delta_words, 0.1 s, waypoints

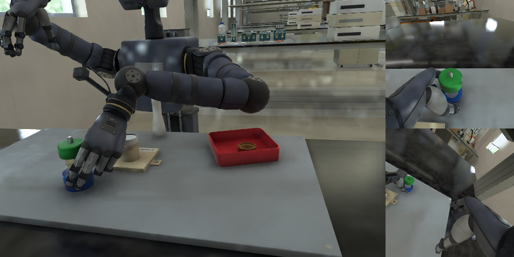R -397 40 754, 0 100 0, -39 0 -92, 96, tips 15 -12 123, 21 106 124, 4 106 125, -13 107 122, -28 104 102. L -246 276 520, -53 85 -6, -12 0 99, 55, tips 15 -13 125, 23 -83 126, 6 -83 125, -10 -40 65, -22 -39 58. Camera 301, -2 35 94, 100 6 0

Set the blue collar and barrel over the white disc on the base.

R right 0 L up 1 tipright 1 close 10t500495499i500504500m500505500r500500500l500500501
